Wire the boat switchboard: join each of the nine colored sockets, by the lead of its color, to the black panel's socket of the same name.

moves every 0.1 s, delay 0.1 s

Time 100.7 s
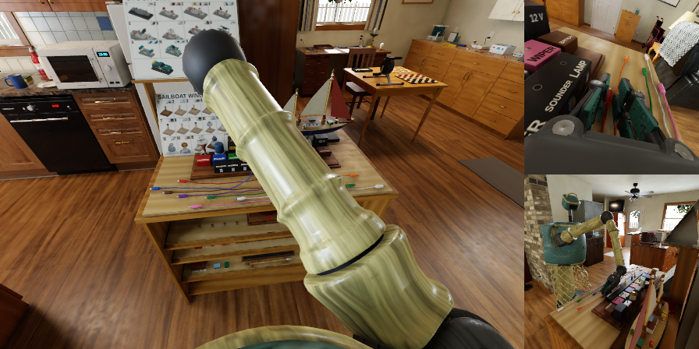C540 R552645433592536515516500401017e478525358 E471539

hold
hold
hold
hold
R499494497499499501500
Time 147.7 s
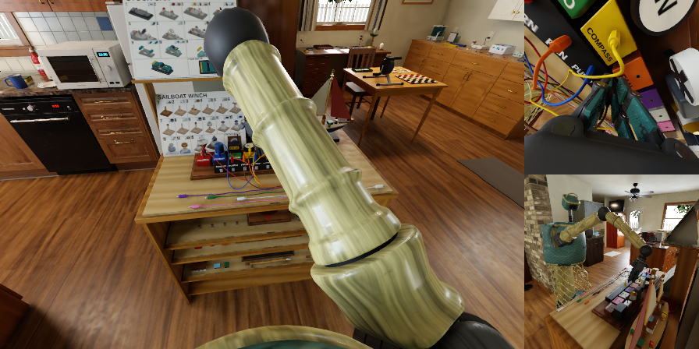C540 R500633451526594476567500574011e488518361 E471539

R500505500
R499507500501500501500
R499507500502500502500
R499507499504500504500
R500507499505500506500
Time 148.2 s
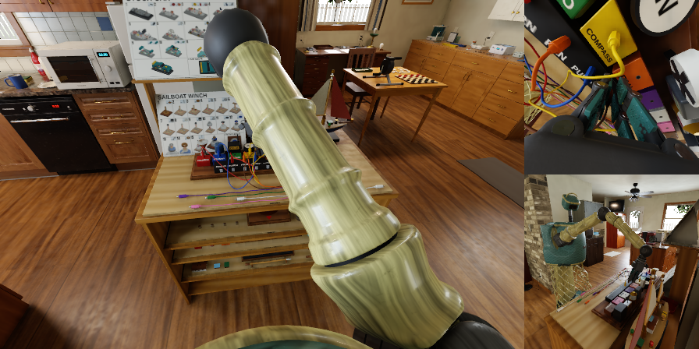C540 R500633451525594478567500574011e488517361 E471539

R500505499506500507500
hold
R499504500
hold
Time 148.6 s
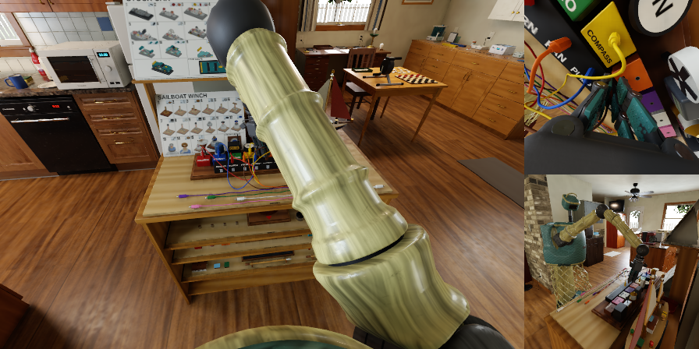C539 R500634451519597484567499574011e490513359 E471539

hold
hold
R499501500
R499498500
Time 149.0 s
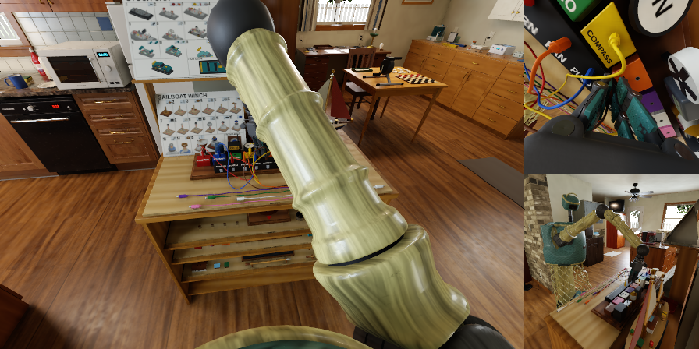C540 R500634451519597483567499574011e490513359 E471539

hold
hold
R499499500500500501510
R499499500500500501508
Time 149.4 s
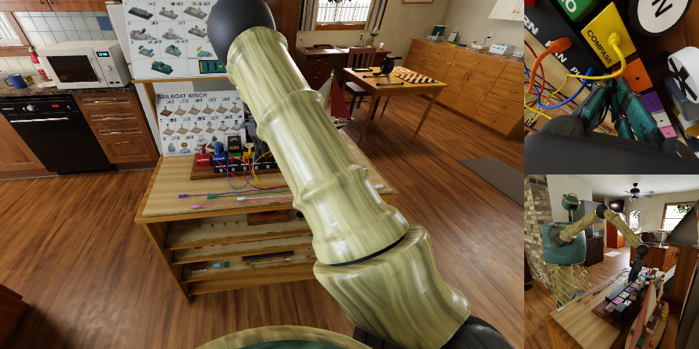C540 R500634451519597484567500574011e491513359 E471539

hold
R500498500
R498490501
R496479503
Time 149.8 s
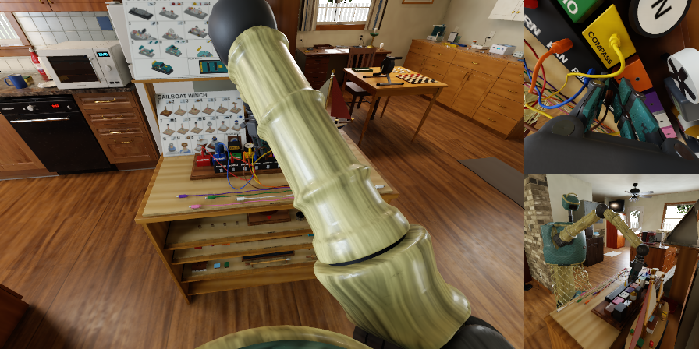C540 R500633451518597484567500574019e491512359 E471539

R494466505
R494457506500499500500
R498460504497495501500
R504469501494491502500
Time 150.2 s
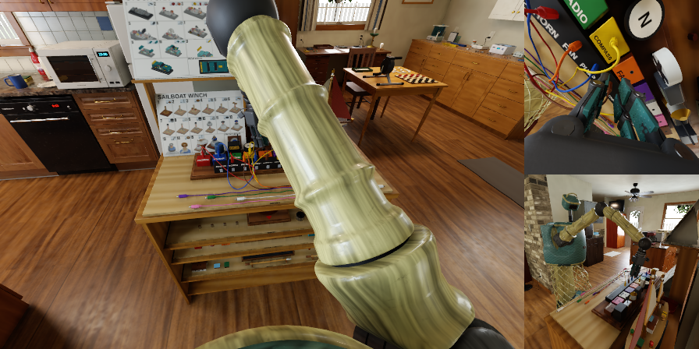C540 R498618453518597484566500575019e492507355 E471539

R508482499492487502500e520495506
R509490498490485503500e520499509
R508495497490484503500e517503510
R507496497490484503500e515504510
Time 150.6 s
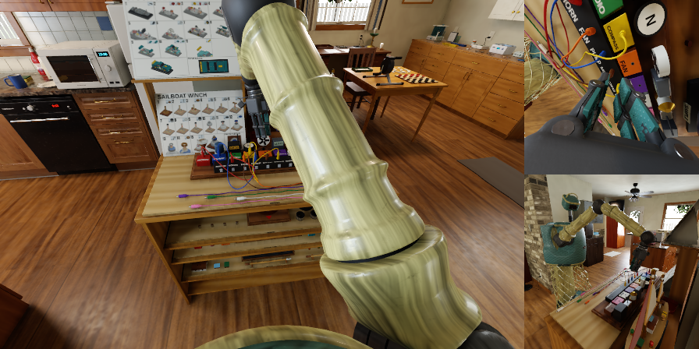C540 R501610453518595475550513586019e500505358 E471539

R509497496490484503500
R510496496490484503500
R511498496489484503500
R511498496490484503500
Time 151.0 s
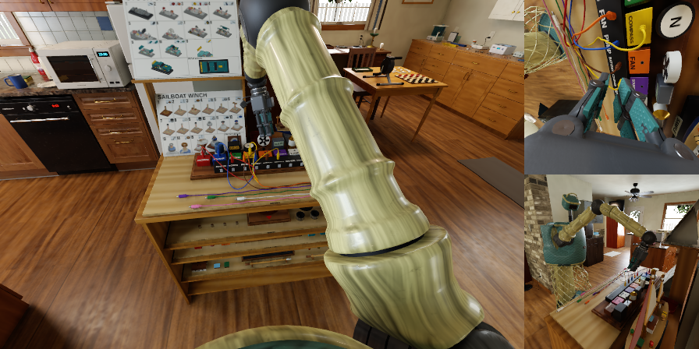C540 R504609452521592467530526592019e505507361 E471539

R512498496490484503500
R513498495490484503500
R513499495490484503500
R513500495490484503503
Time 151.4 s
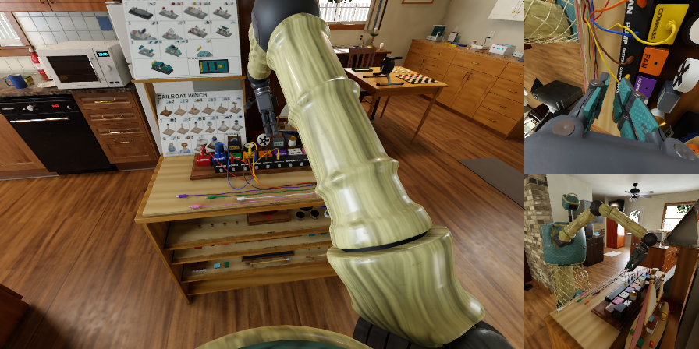C540 R510608450526587458503542591019e510509365 E471539

R514500495490484503500
R514501494490484503500
R515501494490484503500
R516501494490484502504
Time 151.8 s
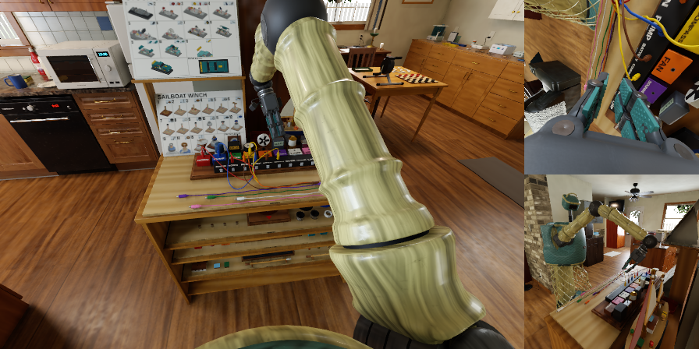C540 R516609447533582453480555581022e514510367 E471539

R516502494490484502500
R515502494490484503500
R516502494490484503500
R517502494491484503504
